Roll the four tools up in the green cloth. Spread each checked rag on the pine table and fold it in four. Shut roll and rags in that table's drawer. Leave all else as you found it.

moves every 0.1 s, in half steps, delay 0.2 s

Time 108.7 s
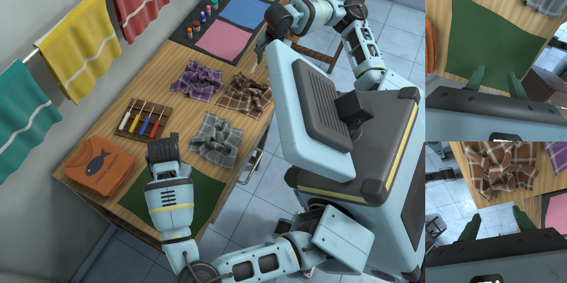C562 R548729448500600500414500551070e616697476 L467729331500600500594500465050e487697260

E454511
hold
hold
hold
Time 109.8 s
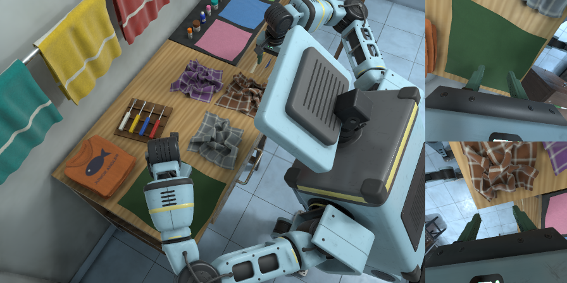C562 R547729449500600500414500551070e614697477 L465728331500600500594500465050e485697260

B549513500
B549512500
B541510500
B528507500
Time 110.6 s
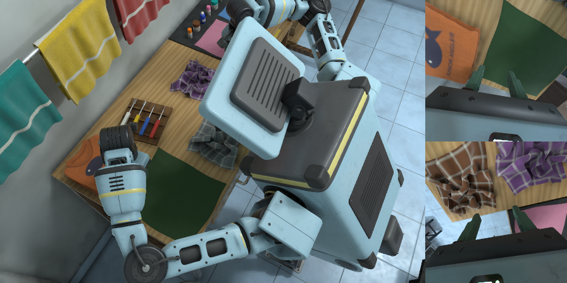C562 R519729457500600500414500551070e587697485 L437729339500600500594500465050e457697268

hold
hold
hold
L498500511500498500503
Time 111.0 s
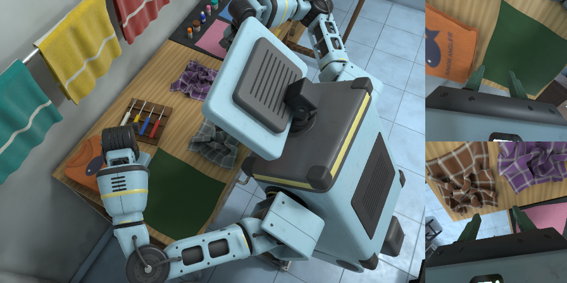C562 R519729457500600500414500551070e587697485 L438729339500600500594500465050e458697268

L492500524501498502506
L486502542501498502500
L481502558500498500509
L477502575500498500500
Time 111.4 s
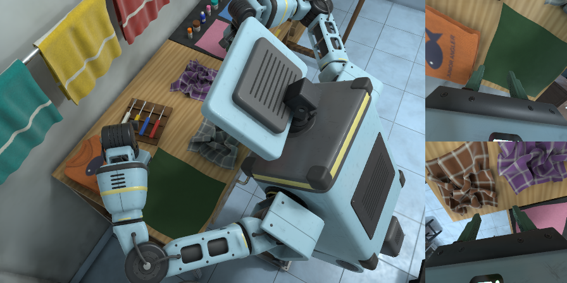C562 R519729457500600500414500551070e587697485 L436729344499600501594501466050e456696273

L474502585501498502513
L473502592501496502500
L471502594501496502503e500488592
L473502592e506488594
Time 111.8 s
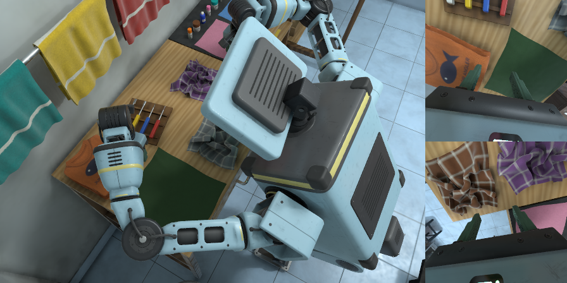C562 R519729457500600500414500551070e587697485 L431729360499600500595501468063e454695291

L473502587501498504503e510492595
L477502579e515494586
L479502568503498501503
L484500547503496501500
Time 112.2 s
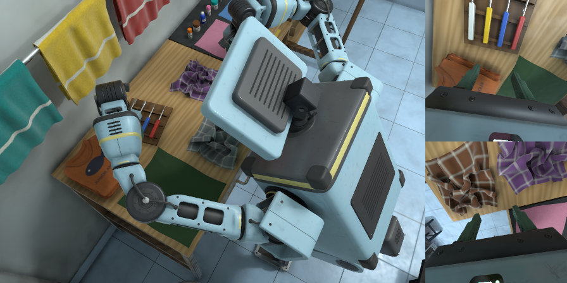C562 R519729457500600500414500551070e587697485 L425730381498600501595502470069e456693312

L490502530
L495500515
L500500504501500502500
hold
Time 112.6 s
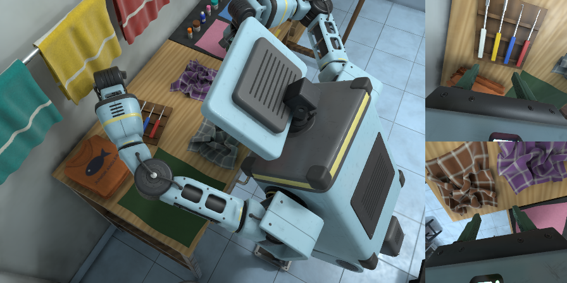C562 R519729457500600500414500551070e587697485 L422730389498600502596502471072e458693322

hold
L496506506
L492512514
L490520523
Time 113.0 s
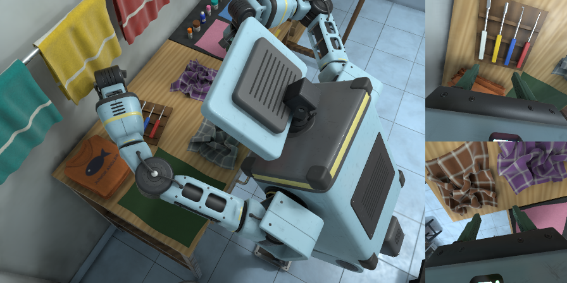C562 R519729457500600500414500551070e587697485 L422730389497600502596503471072e458693322

L488524530
L487528533
L489526532
L490522525501498502500
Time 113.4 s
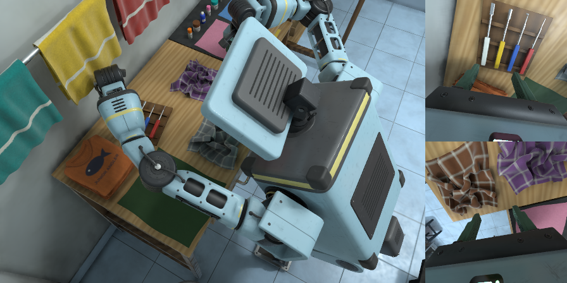C562 R519729457500600500414500551070e587697485 L419736395497600502596503471072e461695330

L492514518
hold
L499502503
hold
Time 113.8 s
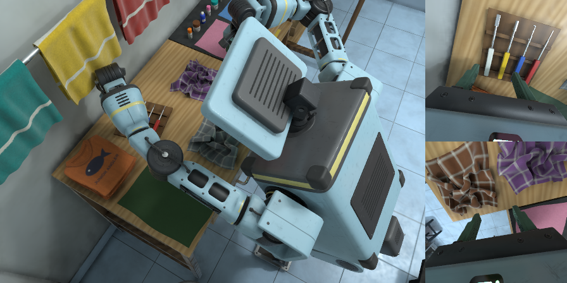C562 R519729457500600500414500551070e587697485 L418739399497600502596504472072e464697337

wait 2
L500508500
L500516500499502498500
L498526501
L498534501
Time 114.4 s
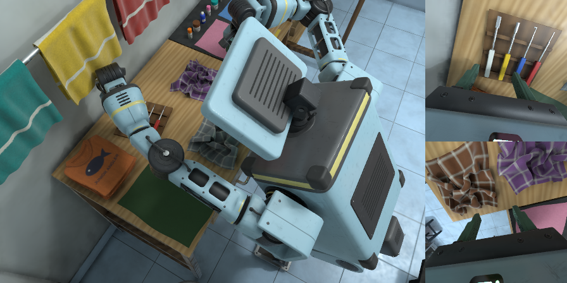C562 R519729457500600500414500551070e587697485 L418740399497600502596504472072e464698337

L499538498499500498500
L499536498
L497528499
L499520498498500501500
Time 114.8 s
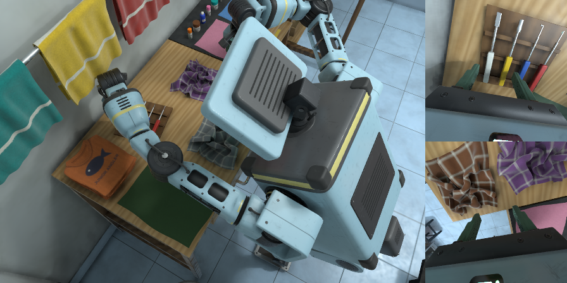C562 R519729457500600500414500551070e587697485 L418748399498600501596502471072e463702336

hold
L500502500
hold
hold
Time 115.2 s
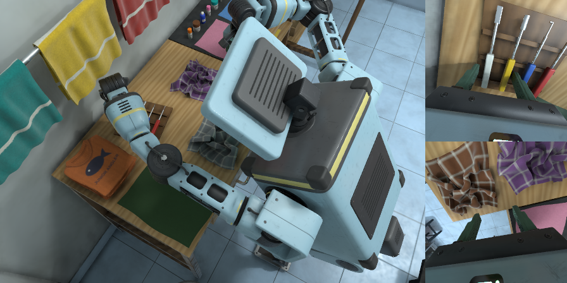C562 R519729457500600500414500551070e587697485 L417751399498600500596502471072e463704336

L500500500500502500495
hold
L500500500500500500495
hold
L500500500499500498495
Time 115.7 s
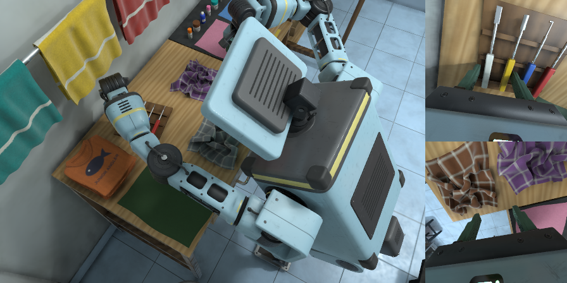C562 R519729457500600500414500551070e587697485 L417751399498600500595502470065e463704336

hold
L501500502500500500496
hold
L500500500500500500495
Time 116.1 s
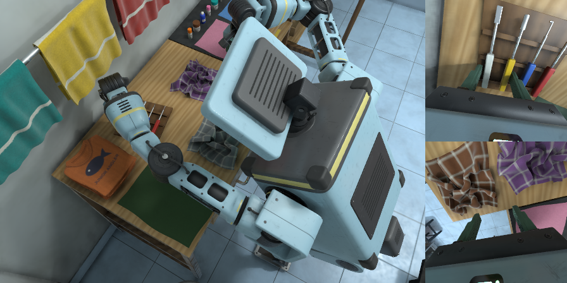C562 R519729457500600500414500551070e587697485 L417751399499600500596501470056e463704337

hold
L500500500500500500497
hold
L500500500500500500495
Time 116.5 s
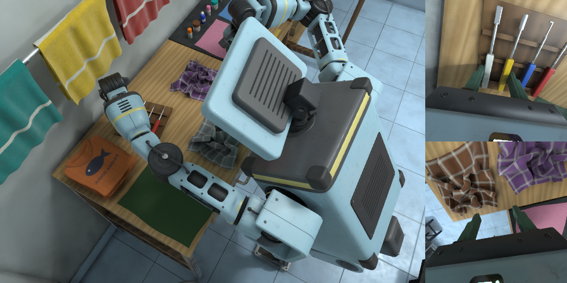C562 R519729457500600500414500551070e587697485 L417751399499600500596501470048e463704337

hold
hold
hold
L500500500500500500495
hold
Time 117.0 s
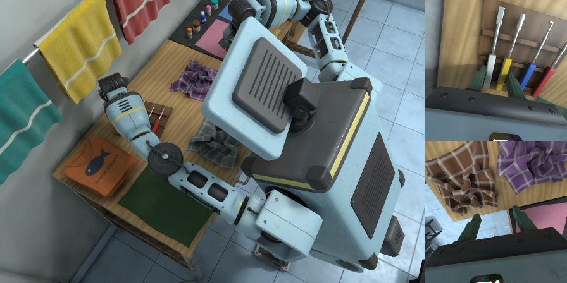C562 R519729457500600500414500551070e587697485 L417751399499600500596501470043e463704337

L500500500500500500495
hold
hold
hold
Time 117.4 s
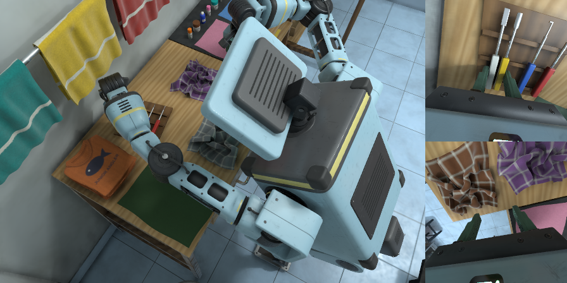C562 R519729457500600500414500551070e587697485 L417751399499600500596501470033e463704337

L500500500500500500495
hold
L500500500500500500496
hold
L500500500500500500495
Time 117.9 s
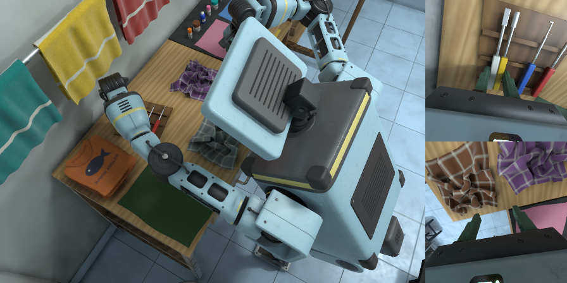C562 R519729457500600500414500551070e587697485 L417751399499600500596501470025e463704337

hold
hold
hold
hold
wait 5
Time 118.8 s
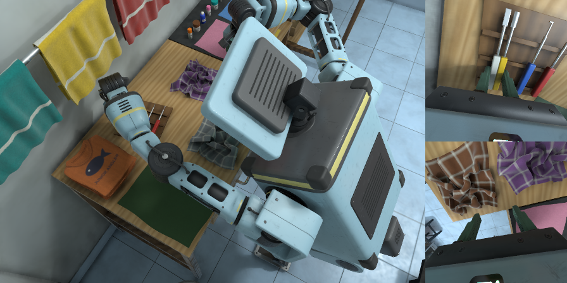C562 R519729457500600500414500551070e587697485 L417751399499600500596501470025e463704337

hold
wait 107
L502492499
L502482499503500501500
L503470497
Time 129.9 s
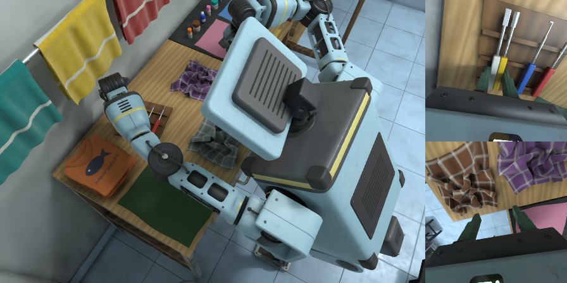C562 R519729457500600500414500551070e587697485 L418750399499600500595501470025e463703337

L506464493500498500500
L508466493e499478487
L509470490500500500500e494478483
L516478481500502500500e484486463
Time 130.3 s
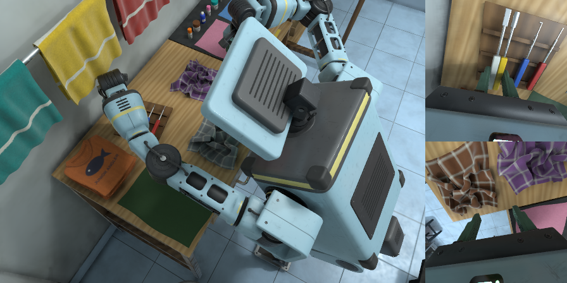C562 R519729457500600500414500551070e587697485 L419743398498600501596502471025e462700334

L523484470500504500500e476492447
L534488453499506498500e472496421
L542488437499506498500e470498409
L549490426499506498500e474498403
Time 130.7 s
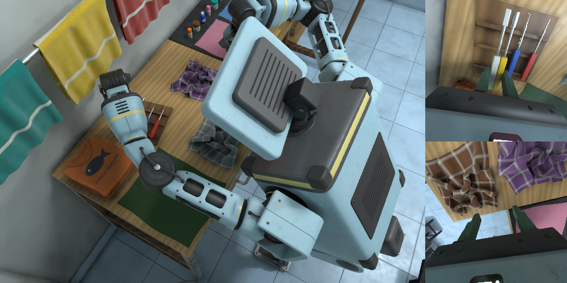C562 R519729457500600500414500551070e587697485 L424740391498600501595502468025e458697322

L550492423499506496500e483498404
L548494424499504496500
L543496426499504498500
L535500429499506498500
